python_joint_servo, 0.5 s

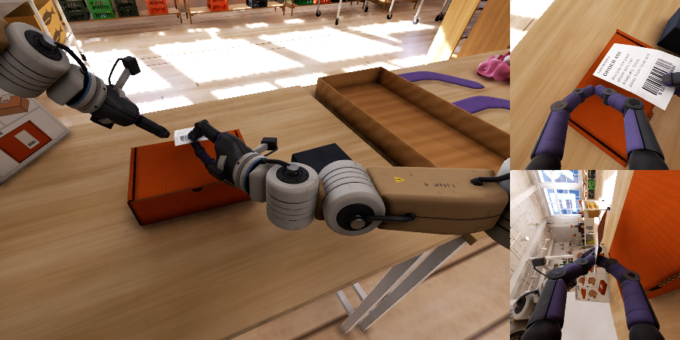R joints 83 4 -98 98 4 -43 -93, 466 184 162, 60 78 -16, -13 -10 -99, 0, tips 0 -6 145, 0 7 146. L joints 134 52 -125 112 -47 3 -147, 508 275 142, 54 -30 -79, -48 -88 0, 0, tips 0 7 145, 0 -6 146. Torso joints 414. Base. Head 9 44. Camera 112 17 447, 71 11 -70, 15 -99 0
right.servo_j([1.455, 0.063, -1.711, 1.711, 0.077, -0.750, -1.631])
right.gripper.move(0.000)
right.move_thumb(0.000, -0.006, 0.145)
right.move_index(0.000, 0.007, 0.146)
left.servo_j([2.337, 0.909, -2.176, 1.950, -0.816, 0.050, -2.566])
left.gripper.move(0.000)
left.move_thumb(0.000, 0.007, 0.145)
left.move_index(0.000, -0.006, 0.146)
torso.move(0.414)
base.move(0.000, 0.000, 0.000)
head.move(0.151, 0.765)

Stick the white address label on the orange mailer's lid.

right.servo_j([1.447, 0.058, -1.663, 1.694, -0.052, -0.745, -1.547])
right.move_thumb(0.000, -0.001, 0.143)
right.move_index(0.000, -0.002, 0.142)
left.servo_j([2.317, 0.876, -2.166, 1.942, -0.805, 0.035, -2.546])
left.move_thumb(0.000, 0.005, 0.144)
left.move_index(0.000, -0.002, 0.145)
base.move(0.000, 0.000, 0.001)
